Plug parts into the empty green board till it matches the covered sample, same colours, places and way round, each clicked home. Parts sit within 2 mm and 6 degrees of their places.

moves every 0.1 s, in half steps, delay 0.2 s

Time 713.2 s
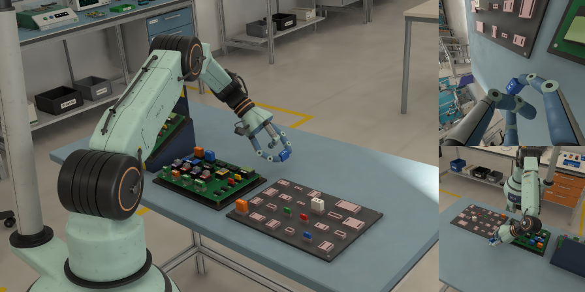C525 R531673589559564451470574560033t500528603i519511647m479510648e470591548

R502526504466490504500
R501530501480496501500
R500526500
R500516500499498499500
hold
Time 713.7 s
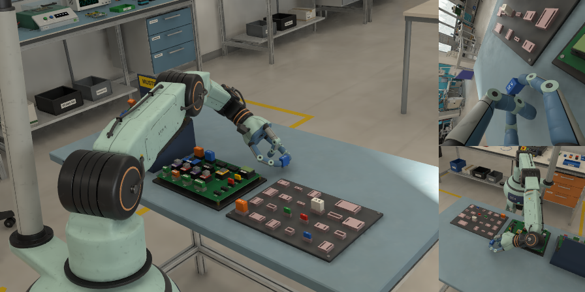C525 R532678590562551440463586535033t500528603i519511647m479510648e469611552

hold
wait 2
R500502500499498501500
R499502499497494500500
R499502499497494500500
R499502499497494500500
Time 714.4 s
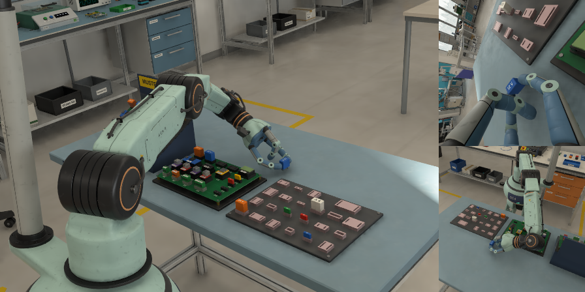C525 R532679590563550441463586534033t500528603i519511647m479510648e469610552

R499506499
R500508500
R500508500
R500508500
R500506500
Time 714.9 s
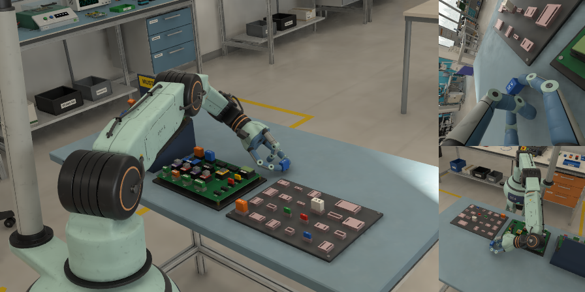C525 R531680590565549442462587531033t500528603i519511647m479510648e468610552

R500504500
hold
hold
hold
hold
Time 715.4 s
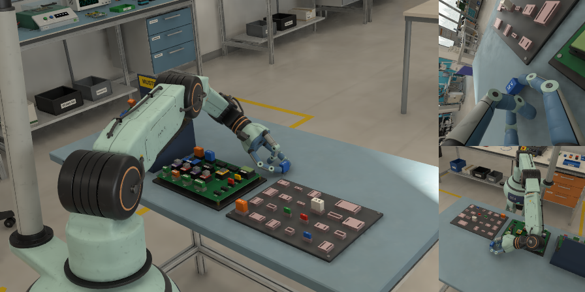C525 R531681590565549442462587531033t500528603i519511647m478510648e468610553

hold
Ri503501500m497502500
hold
Ri502502500
Rt500500499i502502499m497502500
Ri502502499m498502499
Ri502502499m498503499
